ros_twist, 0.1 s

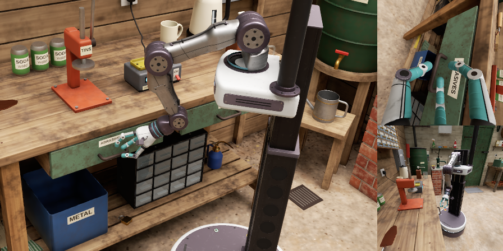R 438 79 797, 79 16 -59, 51 -70 49, 33, tips 0 -23 123, 20 12 123, -20 12 123. Camera 75 1545 1865, 8 -84 -54, -99 -15 8

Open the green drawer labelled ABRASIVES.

twist: {linear: {x: 0.077, y: -0.013, z: -0.072}, angular: {x: -0.06, y: -0.04, z: -0.05}}
gripper: {position: 0.033}
thumb: {thumb_x: 0.000, thumb_y: 0.000, thumb_z: 0.000}
index: {index_x: 0.000, index_y: 0.000, index_z: 0.000}
middle: {middle_x: 0.000, middle_y: 0.000, middle_z: 0.000}
